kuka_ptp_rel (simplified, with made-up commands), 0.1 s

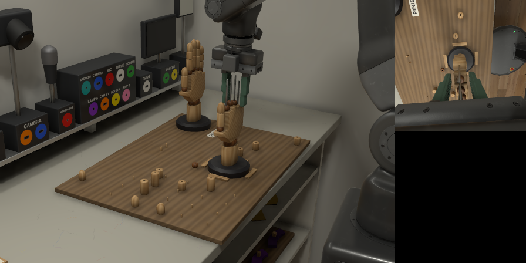R joints 15 27 95 0 58 -102, 460 -177 190, 1 0 -100, -100 6 -1, 34. Torso joints 480. Base. Camera 55 940 585, 38 -85 -38, -91 -42 3

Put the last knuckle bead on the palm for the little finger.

PTP_REL {A1 0.02, A2 -0.59, A3 -0.45, A4 0.00, A5 1.04, A6 -0.01}
